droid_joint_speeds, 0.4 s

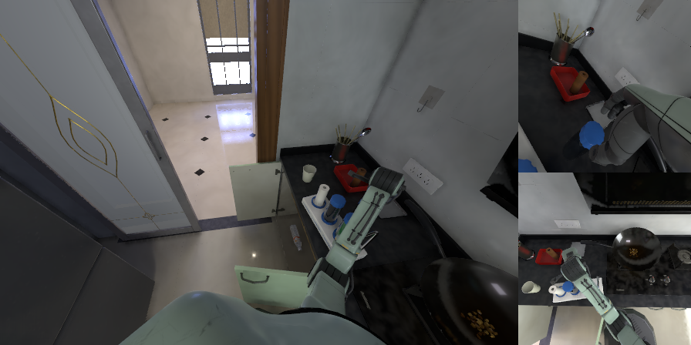R joints -9 33 102 -8 -94 9, 741 87 178, 10 -1 -100, 99 -7 10, 69, tips 19 12 148, 31 100 150, 8 100 150, -13 48 80. Torso joints 590. Base. Camera 84 62 766, 48 54 -69, 75 -66 0

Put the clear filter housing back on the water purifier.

[0.00, -0.03, -0.04, 0.00, 0.07, 0.01, 0.41, 0.000, 0.005, 0.000, 0.000, 0.000, 0.000, 0.000, -0.003, 0.000, 0.000, 0.000, 0.000, 0.000, 0.000, 0.000, 0.000]
